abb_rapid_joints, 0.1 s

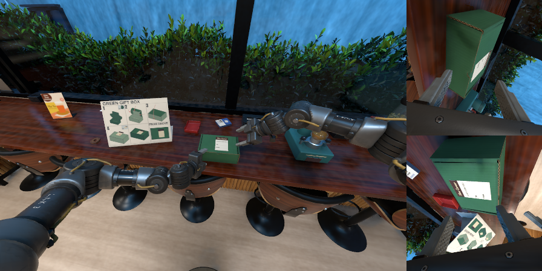R joints 90 42 -95 93 -42 0 50, 663 -185 196, 43 52 -74, -89 13 -43, 70. L joints 64 24 -101 107 16 -56 -9, 594 -8 121, 80 -45 -40, 42 -6 91, 70. Torso joints 919. Base. Head 0 40. Camera 134 -2 654, 77 0 -64, 0 -100 0
T_ROB_R: MoveAbsJ [89.7,42.2,-95.3,92.6,-42.0,-0.2,50.0], vmax, fine, tool0;
T_ROB_R: g_MoveTo 69.5;
T_ROB_L: MoveAbsJ [63.5,24.1,-101.4,107.4,15.6,-55.9,-9.4], vmax, fine, tool0;
T_ROB_L: g_MoveTo 70.0;
Set_torso [918.7];
Set_base [0.0,0.0,0.0];
Set_head [0.0,40.1];

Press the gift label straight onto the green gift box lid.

T_ROB_R: MoveAbsJ [89.6,42.3,-95.3,92.3,-42.0,0.2,49.8], vmax, fine, tool0;
T_ROB_L: MoveAbsJ [64.2,26.6,-100.4,110.0,13.6,-55.9,-8.5], vmax, fine, tool0;
